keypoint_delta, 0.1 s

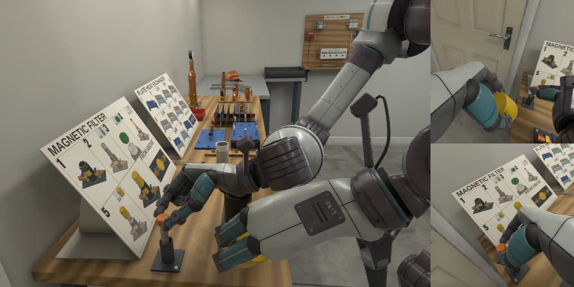R -109 340 447, -71 56 -43, -52 0 85, 10, tips 22 37 153, 24 78 155, 9 56 79. L 42 279 313, -29 77 57, 89 0 45, 50, tips 22 -23 153, 30 -92 154, 6 -94 154. Base. Camera 457, -1 39 92, 100 3 0

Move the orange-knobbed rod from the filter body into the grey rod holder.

R501506501494500508504500491t501507499i501494499m500500501 L500500500487499493514499507t501481497i499511498m501508498 B500500500
